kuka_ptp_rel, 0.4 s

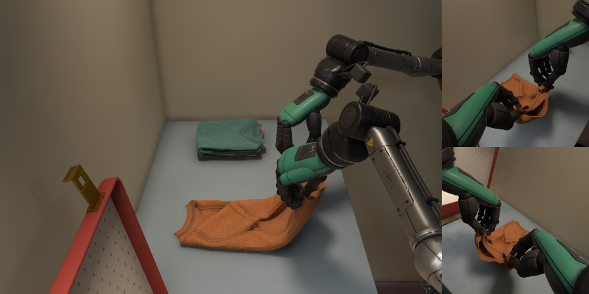R joints -14 42 6 138 45 -73 24, 367 -210 132, -6 24 -97, 99 17 -2, 0, tips 17 43 122, 21 58 126, 3 57 126, -13 50 122, -27 52 109. L joints 57 24 -76 116 33 -73 67, 377 -106 131, -13 -22 -97, -91 41 3, 0, tips 16 -46 121, 22 -58 126, 3 -53 124, -12 -51 122, -27 -53 110. Torso joints 292. Base. Camera 498 539 630, 3 -85 -53, -100 0 -5

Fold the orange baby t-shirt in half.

R: PTP_REL {A1 12.35, A2 0.54, A3 -4.85, A4 -6.61, A5 2.60, A6 -5.08, A7 3.44}
L: PTP_REL {A1 3.19, A2 -2.52, A3 2.77, A4 -6.82, A5 5.72, A6 0.16, A7 -1.90}
L: GRIP(0.2)
